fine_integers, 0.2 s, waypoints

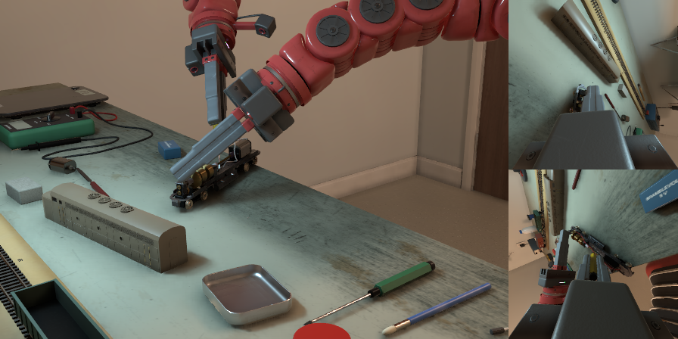R 544 -282 923, 40 64 -65, -61 -34 -72, 10. L 654 -185 899, 79 -22 -57, 43 -45 78, 0. Camera 991 447 1140, -54 -78 -32, -82 58 -3
54395,-28174,92283,-20551,9902,-1136,987,65378,-18503,89910,20549,10919,8809,0

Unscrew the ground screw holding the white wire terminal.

54491,-28169,92234,-20546,9909,-1134,54,65362,-18540,89779,20586,10931,8773,0
